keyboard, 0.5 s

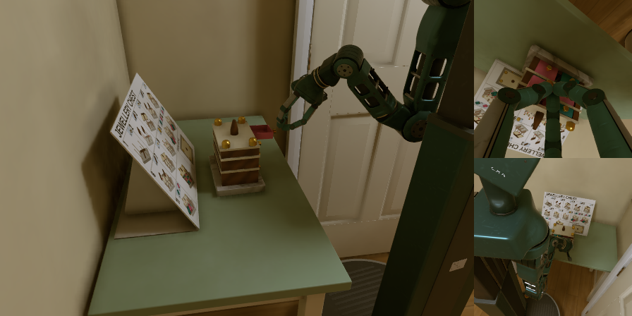R 130 394 898, -57 82 -9, 19 2 -98, 3, tips 0 -10 152, 8 4 153, -9 5 153. Base. Camera 1331, 0 49 87, 100 1 0

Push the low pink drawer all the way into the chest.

> a27 f16 x3 thumb 0 6 -2 index -6 -3 -3 middle 6 -3 -3
